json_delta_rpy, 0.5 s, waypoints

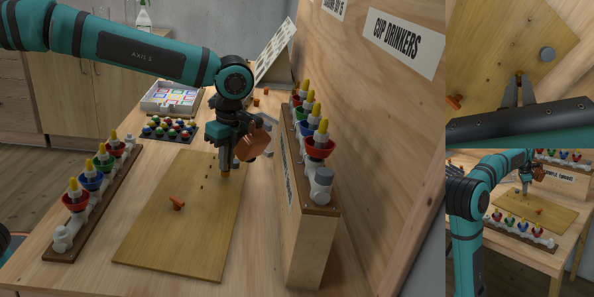R 719 102 51, 0 0 -100, 72 69 0, 9. Camera 729 -625 496, -3 88 -48, 100 6 6

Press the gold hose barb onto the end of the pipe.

{"arm": {"position": {"x": -171.7, "y": 67.6, "z": 46.2}, "rotation": {"roll": 0.1, "pitch": 0.1, "yaw": 17.2}, "grip": 0.00}}
